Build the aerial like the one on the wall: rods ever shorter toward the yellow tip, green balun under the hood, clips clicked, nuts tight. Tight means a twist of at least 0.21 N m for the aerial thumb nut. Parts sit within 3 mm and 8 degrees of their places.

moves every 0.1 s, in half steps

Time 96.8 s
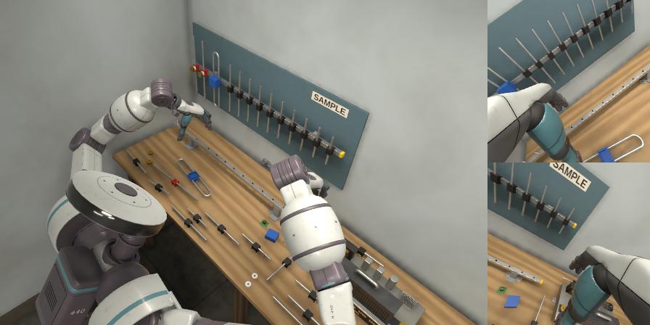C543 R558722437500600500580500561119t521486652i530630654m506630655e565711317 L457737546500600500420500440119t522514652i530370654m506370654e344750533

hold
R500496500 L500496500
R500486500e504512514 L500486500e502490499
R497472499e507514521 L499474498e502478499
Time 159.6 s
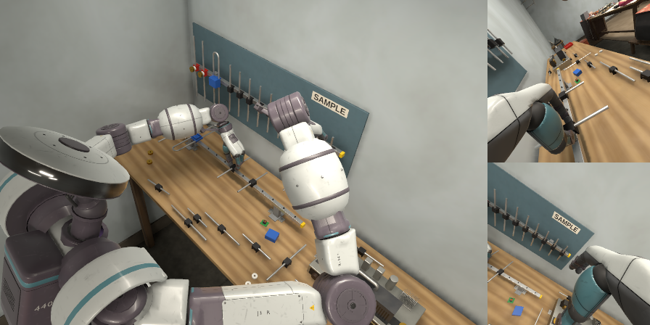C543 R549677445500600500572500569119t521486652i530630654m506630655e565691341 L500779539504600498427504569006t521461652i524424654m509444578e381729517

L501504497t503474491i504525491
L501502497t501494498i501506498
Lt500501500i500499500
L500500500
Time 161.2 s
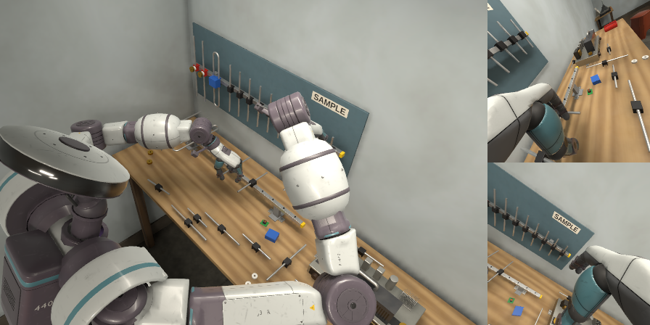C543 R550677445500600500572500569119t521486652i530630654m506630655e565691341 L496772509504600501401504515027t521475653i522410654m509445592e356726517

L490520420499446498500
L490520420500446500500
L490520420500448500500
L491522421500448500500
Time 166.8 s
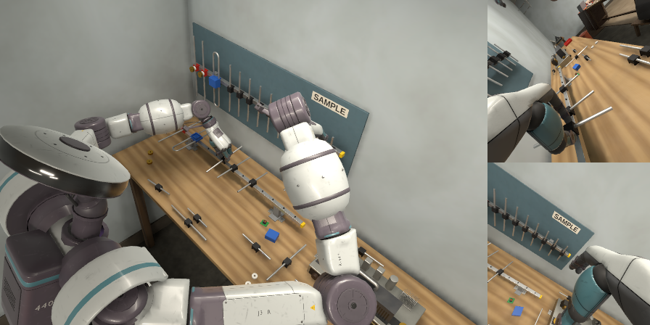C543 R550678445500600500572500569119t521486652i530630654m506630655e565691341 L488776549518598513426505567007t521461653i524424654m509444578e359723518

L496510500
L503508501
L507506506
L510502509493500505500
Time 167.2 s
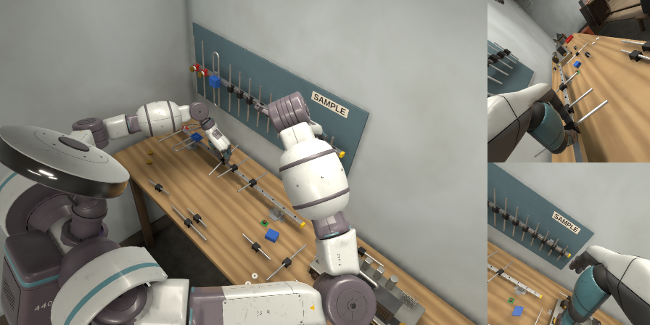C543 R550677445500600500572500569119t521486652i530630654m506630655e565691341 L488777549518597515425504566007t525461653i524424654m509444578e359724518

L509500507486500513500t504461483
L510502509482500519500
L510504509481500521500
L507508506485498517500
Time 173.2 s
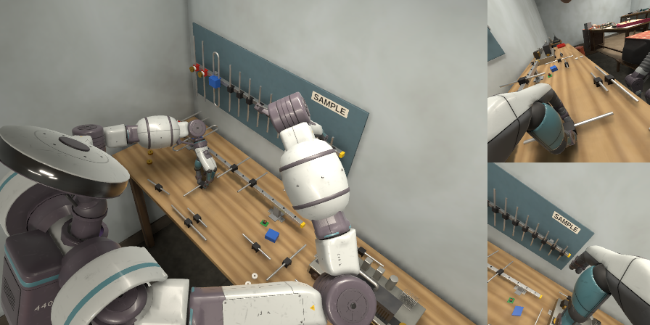C543 R550677445500600500572500569119t521486652i530630654m506630655e565691341 L465798528483596478424501564007t522461653i524424654m509444578e356730515

L499504498t500501500i500501500
L499506498i500499500
hold
Lt500499500i500499500
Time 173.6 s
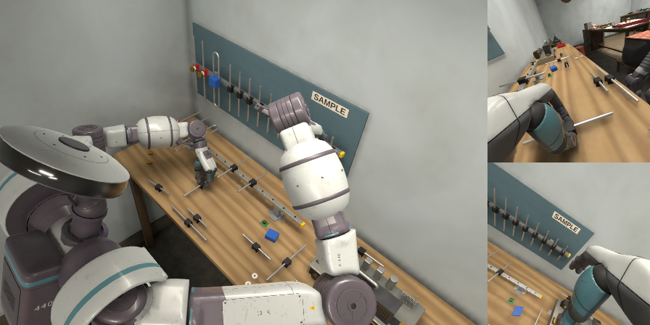C543 R550677445500600500572500569119t521486652i530630654m506630655e565691341 L465798528483596478424501564010t522464653i524422655m509444578e356730515

Lt500501500i500499500
Lt500505500i499495500m500500502
Lt500509500i498490500m500501507
Lt500510500i498489500
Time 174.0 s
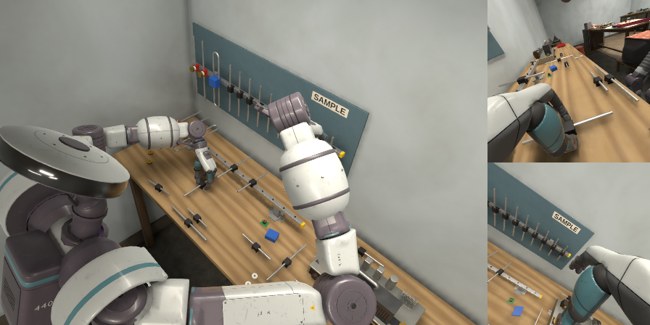C543 R550677445500600500572500569119t521486652i530630654m506630655e565691341 L465799527483596478424501564020t522470653i522414655m509445583e356730515

Lt500506500i499493500m500500507
Lm500500507
Lm499500507
Lm499500503
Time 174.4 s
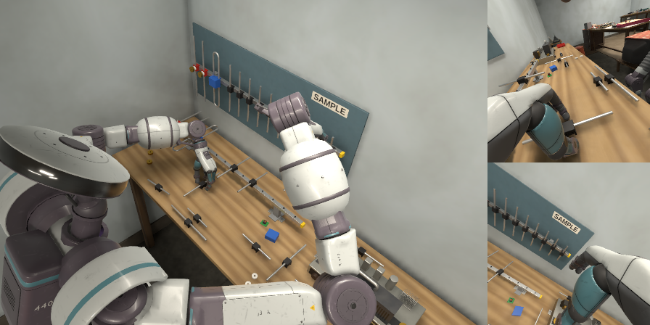C543 R550677445500600500572500569119t521486652i530630654m506630655e565691341 L465799527483596478424501564027t522475653i522409655m508446592e356730515

Lm500500502
L500496500
L500492500
L499478498507502495500
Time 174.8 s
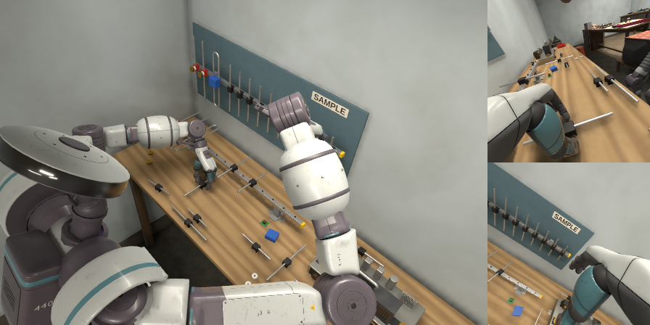C543 R550677445500600500572500569119t521486652i530630654m506630655e565691341 L465797527484596479424501565027t522475653i522409655m509446592e356730515

L496460495513506486500
L493448494522508475500
L492450492528510469500
L492464492521510474500
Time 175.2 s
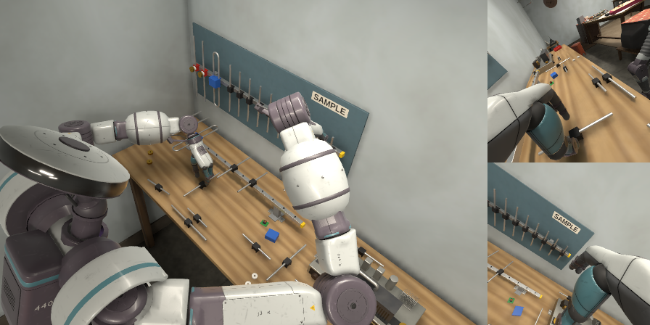C543 R550677445500600500572500569119t521486652i530630654m506630655e565691341 L465789527498600494428503569027t522475653i522409655m509446593e345725515

L497484497510506487500
hold
hold
L502500499
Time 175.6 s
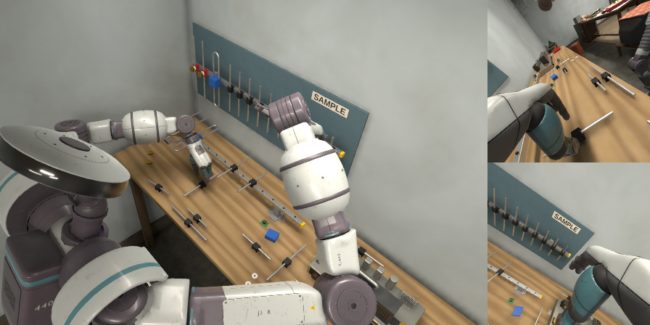C543 R550678445500600500572500569119t521486652i530630654m506630655e565691341 L464787527503600498430504571027t522475653i522409655m509446593e342724514

hold
hold
L501500497
L502500499
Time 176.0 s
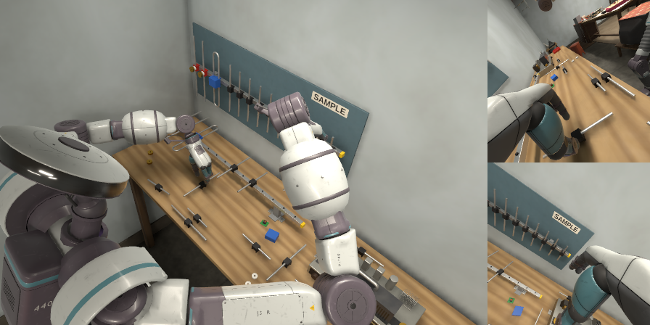C543 R550677445500600500572500569119t521486652i530630654m506630655e565691341 L464787526503600498430504571027t522475653i522409655m509446593e342724514

hold
hold
hold
L498524501499498498500t500498500i500503500
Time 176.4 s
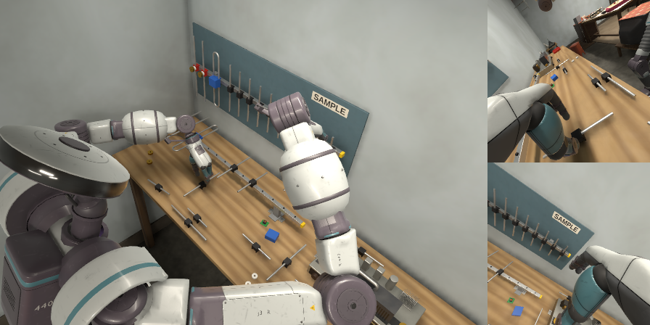C543 R550677445500600500572500569119t521486652i530630654m506630655e565691341 L465787527503600498430504571027t522475653i522409655m509446593e342724514

L499546503t500495500i501505500e498510496
L499550503i501505500
L499536503500498500500t500496500i501505500
L500522500t499497500i500505500
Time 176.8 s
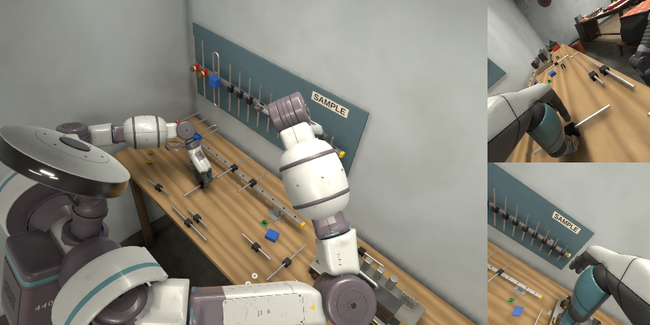C543 R550678445500600500572500569119t521486652i530630654m506630655e565691341 L464796527504600497429505570019t522469653i523416655m509446593e342727514

Lt499497500i500505500
Lt500496500i500505500
Lt500496500i500505500
Lt500496500i500505500
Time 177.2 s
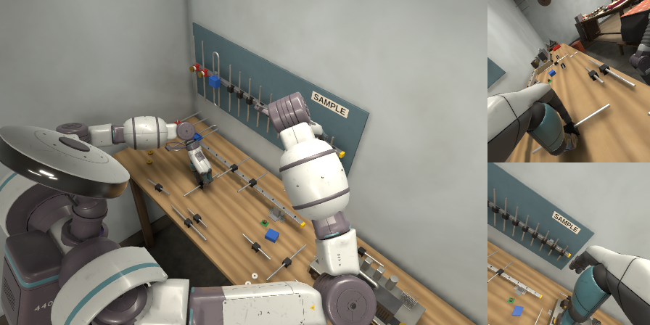C543 R550677445500600500572500569119t521486652i530630654m506630655e565691341 L464796527504600498428505570011t521465653i523422655m509446593e342727513

Lt500496500i501505500
Lt500499500i500502500
L500498500t501485496i502515495m500500498
L500482500t503471490i505529488m500501496
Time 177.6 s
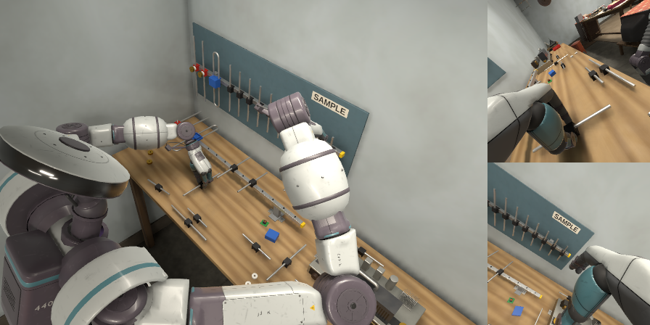C543 R550678445500600500572500569119t521486652i530630654m506630655e565691341 L464796527504600497428505570008t521463653i524425655m509446591e342727513

L500462500t505460483i508538481
L503436501503500497500m500500496
L507420506505500496500t506461483i508539481m500500496
L522410521506500493500m500500496e507470512
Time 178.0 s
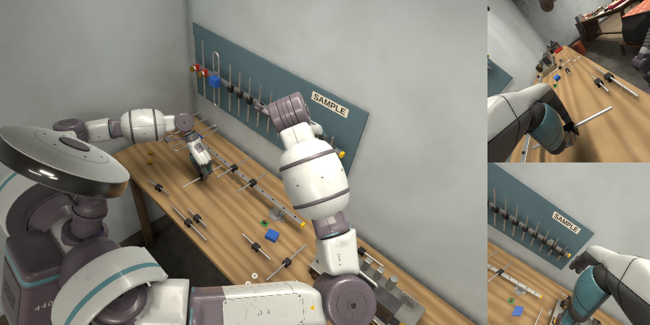C543 R550677445500600500572500569119t521486652i530630654m506630655e565691341 L466782528506600500428504570006t520462653i524425655m509446586e341723514

L542410539510500492500m500500496
L563436556509500490500
L576468568509500490500m500500496
L574494569508500492500
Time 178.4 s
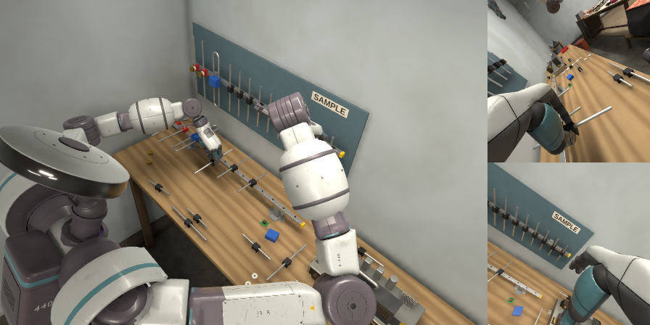C543 R550678445500600500572500569119t521486652i530630654m506630655e565691341 L480770540514599506429505570006t520461652i524425655m509446582e351721517

L567504561508500494500e571508509
L546522542507500495500t507462484m500499498e547506504
L525530522
L508524510
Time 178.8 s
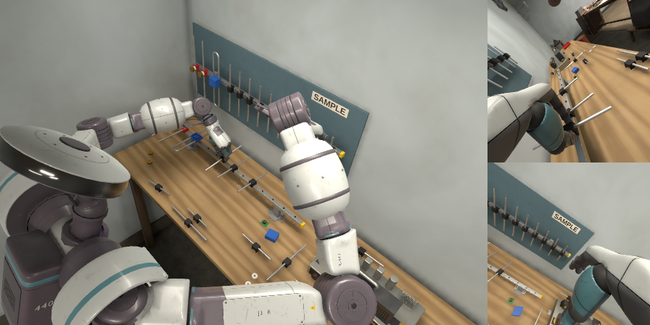C543 R550678445500600500572500569119t521486652i530630654m506630655e565691341 L488774548516598509429505570007t520462653i524425655m509445579e362723518

L503510503
L500502500502500499500
hold
hold
hold
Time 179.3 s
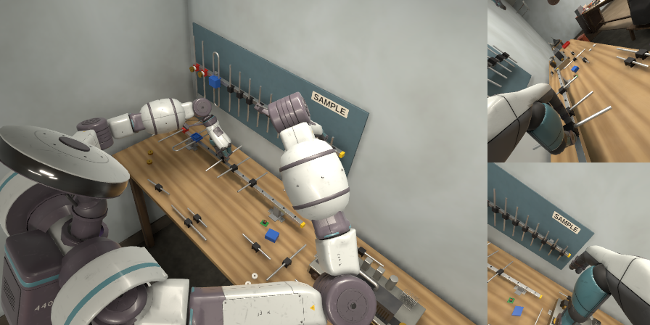C543 R550677445500600500572500569119t521486652i530630654m506630655e565691341 L488775549516598510429505570007t520462653i524425655m509445579e363724518

hold
L503502501
hold
hold
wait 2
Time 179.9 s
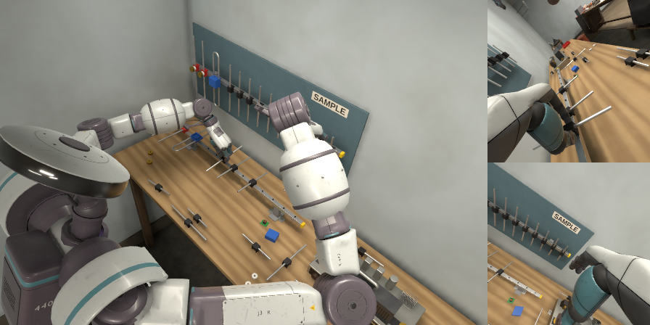C543 R550678445500600500572500569119t521486652i530630654m506630655e565691341 L488775549516598510429505570007t520462653i524425655m509445579e363724518

L497504499503496497500
L495508498506492493500
L495512498
L497510499
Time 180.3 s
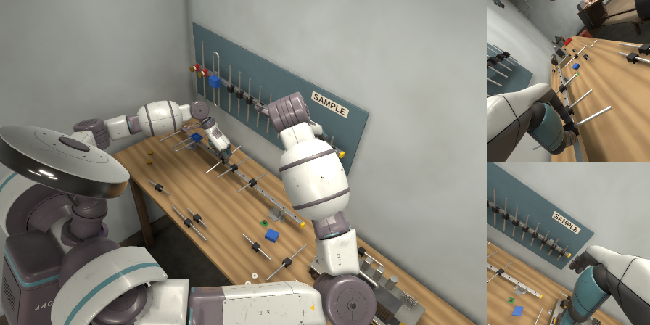C543 R550677445500600500572500569119t521486652i530630654m506630655e565691341 L488776548519597513427505568007t520462653i524425655m509445579e359725518

L503508503
L507504506
L508502508494500507500
L508500508487500514500t508461484i508539481m500499499
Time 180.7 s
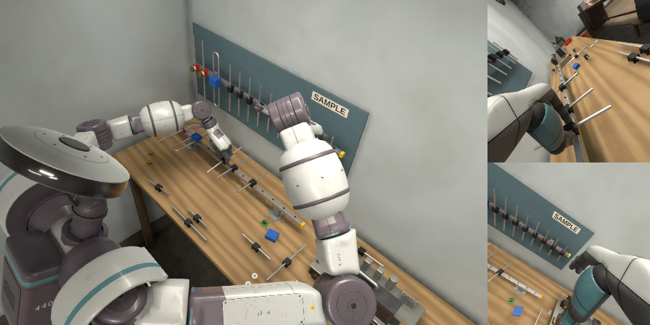C543 R550677445500600500572500569119t521486652i530630654m506630655e565691341 L489778549516598510427505568007t521462653i524425655m509445579e362725518

L510502509480500519500
L510502509481500521500
L506504504487500516500
L502506499
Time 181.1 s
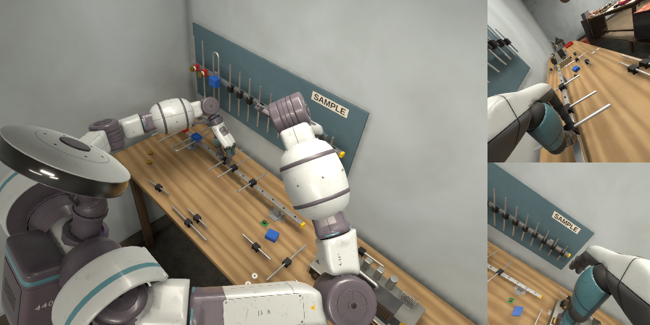C543 R550678445500600500572500569119t521486652i530630654m506630655e565691341 L490778550503600498426504567007t522462653i524425655m509444578e374725519

L497508499
L497510499
L497514499
L500520500
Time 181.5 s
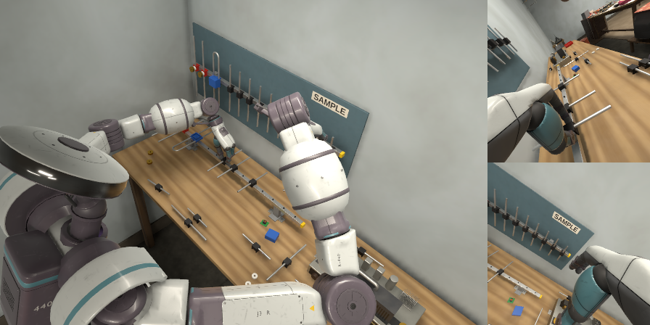C543 R550677445500600500572500569119t521486652i530630654m506630655e565691341 L489779550504600499426504567007t521462653i524425655m509444578e374725518

L500524500
L500528500t505461484
L500532500
L500536500
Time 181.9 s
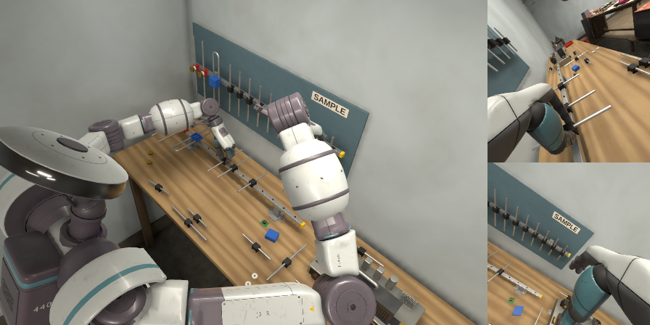C543 R549677444500600500572500569119t521486652i530630654m506630655e565691341 L490779550504600499426504567007t521461653i524425655m509444578e374725518

L500540500
L502504504500500500500
R503504507 L501504502
hold
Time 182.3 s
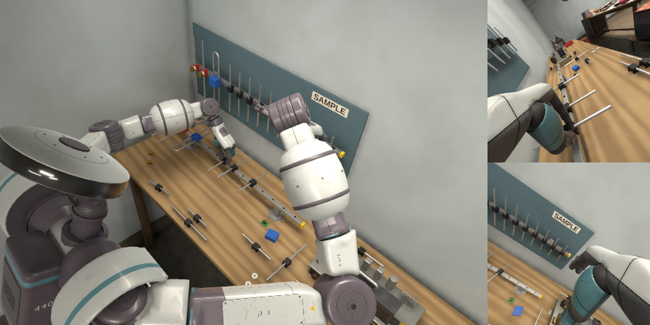C543 R550678445500600500572500569119t521486652i530630654m506630655e565691341 L490779550504600499426503567007t521462653i524425655m509444578e374726518

hold
L501506502500500500500
hold
L500506500t504468488i506532486
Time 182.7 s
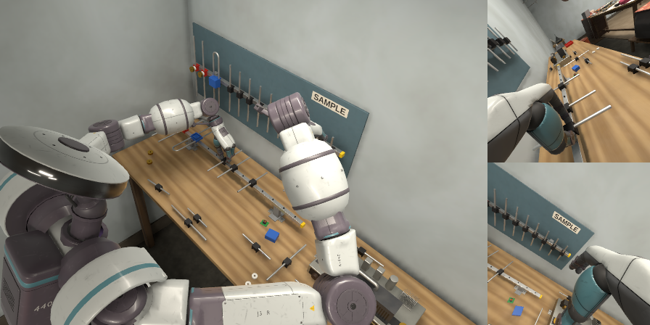C543 R550678445500600500572500569119t521486652i530630654m506630655e565691341 L490779550504600499426504567007t521462653i524425655m509444578e374726518

L500504500t501487497i502513496
L500502500t500501500i500499500
hold
L500502500
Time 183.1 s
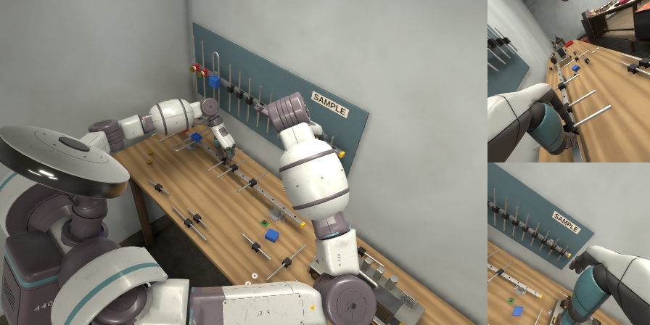C543 R550678445500600500572500569119t521486652i530630654m506630655e565691341 L490779550504600499426504567010t520464653i524422655m509444578e373726518

L500498500t501500500i500500499
L500490500t501502500i500498500
L501466497t501506500i499494500m500500502
L502442490t501507500i499492500m500502508
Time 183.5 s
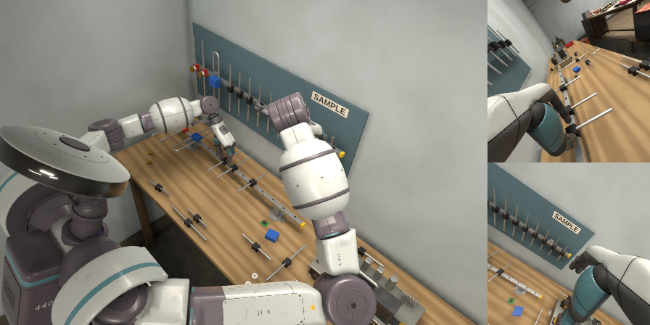C543 R550678445500600500572500569119t521486652i530630654m506630655e565691341 L490774550504600499426504567016t521468653i523418655m509444580e373725519

L510442457t500503500i499495500m500502509e487480505
L520460418m500501509e484490503
L523478406m500500503e485498500
L522486417t500499500i500501500m500500503
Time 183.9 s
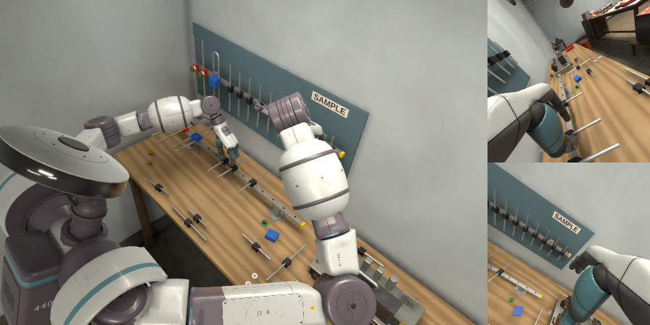C543 R550678445500600500572500569119t521486652i530630654m506630655e565691341 L494766534504600500426503567019t521470653i522414655m509446589e370722519

L512494451m500500503
L504500483
Lm499499502
R500500500
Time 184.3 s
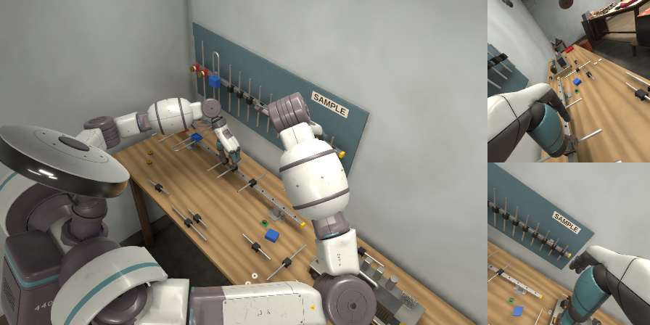C543 R550678445500600500572500569119t521486652i530630654m506630655e565691341 L495766530504600499426504567018t521469653i523415655m508446592e369722519

Lm500500501
hold
Lt500501500i500498500
Lt500509502i499488502
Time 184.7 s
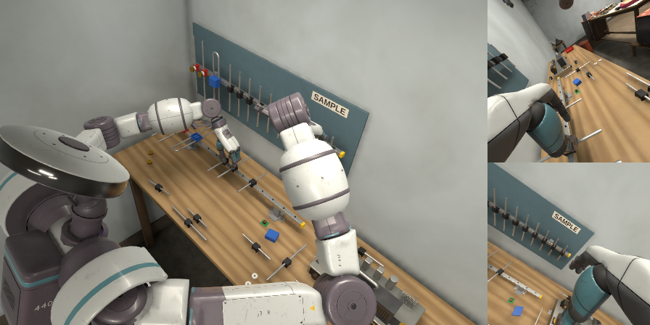C543 R550678445500600500572500569119t521486652i530630654m506630655e565691340 L495766530504600499426504567020t521470653i523414655m509446593e370722519

Lt500524503i499473502
Lt500535501i499465499
Lt500534497i500470496
Lt500522496
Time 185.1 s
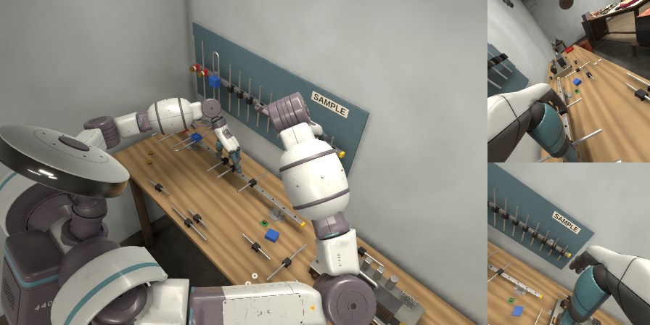C543 R550678445500600500572500569119t521486652i530630654m506630655e565691340 L495766530504600499426504567077t521508654i521375654m509446593e369722519

hold
Li500497499
hold
L501500497t500495501i500501500
L504504483500502500500t500491502i500505502
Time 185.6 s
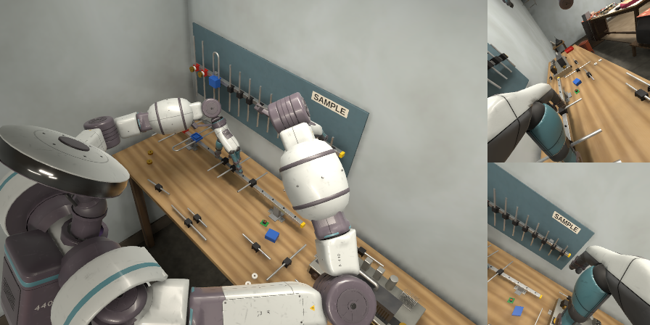C543 R550678445500600500572500569119t521486652i530630654m506630655e565691340 L495766530504600499426504567083t521513652i521372653m509446593e370722519

L509508466498504501500t500489501i500508501
L515512448499506503500t500489500i500508500
L519514438501506502500t500489500i500509500
L520518429500508500500t500490500i500509500
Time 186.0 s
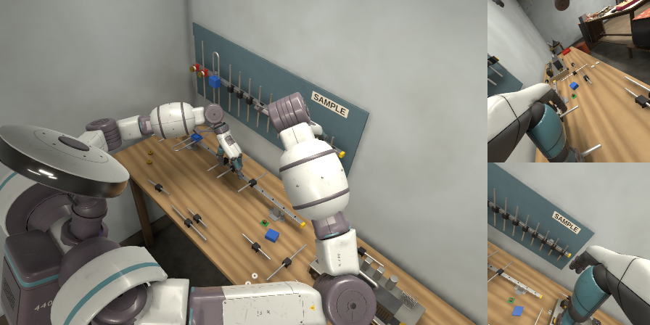C543 R550678445500600500572500569119t521486652i530630654m506630655e565691341 L497768520503600499428503570063t522498653i522384655m509446593e371725518

L519520422500510500500t500490500i500510500e514512496
L521522420500512500500t500490496i500511497e518512497
L522520417500512500500t501489488i500511491
L521522415500512500500t502490484i501510487
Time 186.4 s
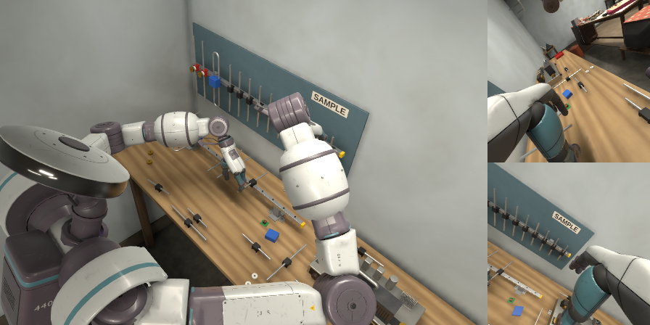C543 R550678445500600500572500569119t521486652i530630654m506630655e565691341 L502773503502600499434503575041t522484649i522399651m509446593e375728517

L523522416500514500500t502493485i503508484
L523522416500514500500t501493491i502508490
L523522415500514500500t501492496i502509495e536516492
L521522415500514500500t500496499i501503499
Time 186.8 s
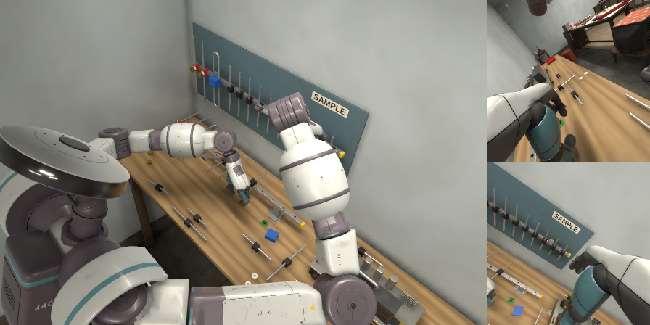C543 R550678445500600500572500569119t521486652i530630654m506630655e565691341 L506777485502600499442502582025t524473634i525411636m509446593e382732515

L522522417500514500500t500500499i501503499
L522522417500516500500i500502500
L522522417501516502500t500499500
L521524415501514502500t500499500i500501500
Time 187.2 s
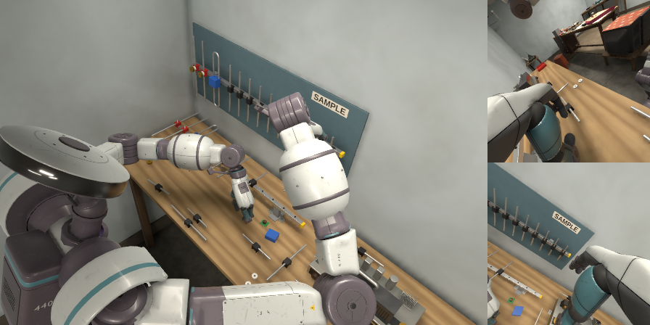C543 R550678445500600500572500569119t521486652i530630654m506630655e565691341 L510781469502600500451501587023t524473633i525414635m509446593e391737512

L523522415500514500500t500492498i501507497m500500498e547516482
L523522416500514500500t500498500i500500499m499500500
L522520417500514500500t500497500i500502500
L521524415500514500500t500501501i499497502m500500501
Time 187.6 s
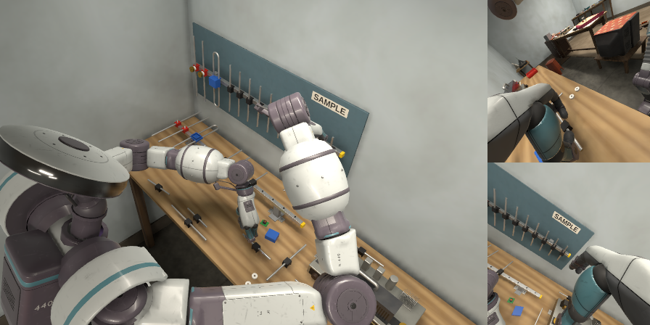C543 R550678445500600500572500569119t521486652i530630654m506630655e565691341 L515787449501600500461500592017t524468633i526417634m508446592e402741508

L522522417500514500500
L522520417500512500500
L522520417500510500500i500499500e551516472
L520520424500510500500e547512474
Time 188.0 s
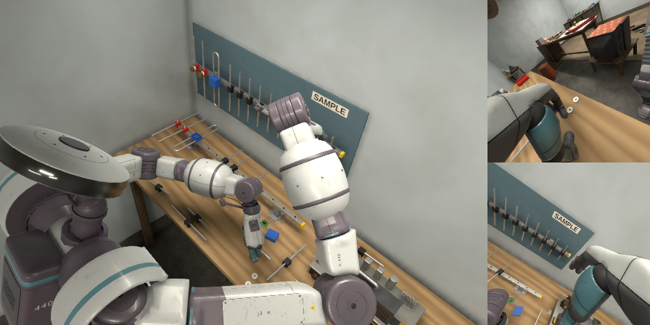C543 R550678445500600499572500569119t521486652i530630654m506630655e565691341 L520792431500600500470500595018t524469633i525415635m509446593e413745501

L517520432500508500500
L515522444499506498500
L512524451499506498500
L509526466500504500500
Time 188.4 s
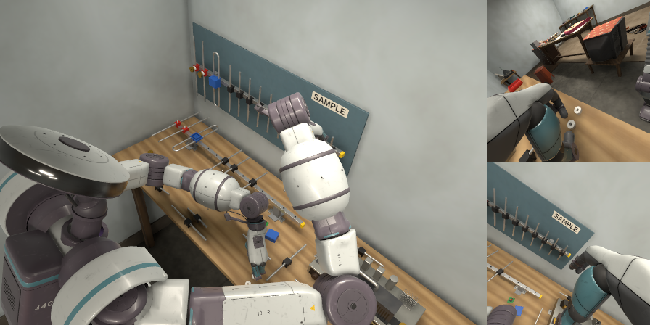C543 R550678445500600500572500569119t521486652i530630654m506630655e565691341 L523796420501600500474500597018t524469633i525415635m509446593e421748496

L506528478500502500500
L502520488500502500500
hold
hold
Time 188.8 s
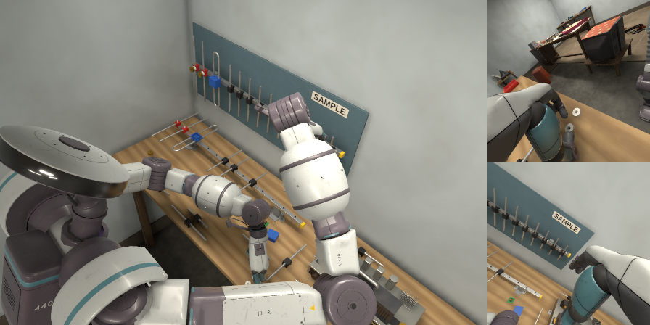C543 R550678445500600500572500569119t521486652i530630654m506630655e565691341 L524800415500600501476499597018t524469633i525415635m509446593e423750493

hold
L502514499499500498500t500499500i500501500
L504528498t500496500i500505500
L503532497t500495500i501505500
